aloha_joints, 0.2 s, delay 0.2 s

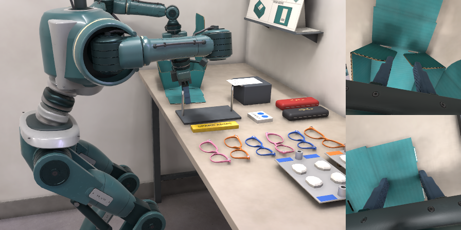R joints 91 10 -100 102 -100 80 -68, 402 31 16, 17 1 -99, -32 -95 -7, 61. L joints 111 58 -117 85 102 -78 -84, 512 369 88, 7 -3 -100, 95 -30 8, 41. Torso joints 255. Base. Camera -207 -1229 484, 37 85 -36, 91 -40 -1
[1.945, 1.008, -2.043, 1.490, 1.784, -1.364, -1.458, 0.37, 1.593, 0.178, -1.753, 1.778, -1.753, 1.389, -1.184, 0.55, 0.255, 0.000, 0.000, 0.000]

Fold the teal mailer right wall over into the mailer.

[1.899, 0.995, -2.066, 1.464, 1.780, -1.338, -1.470, 0.41, 1.495, 0.210, -1.637, 1.539, -1.441, 1.414, -1.566, 0.54, 0.253, 0.000, 0.000, 0.000]
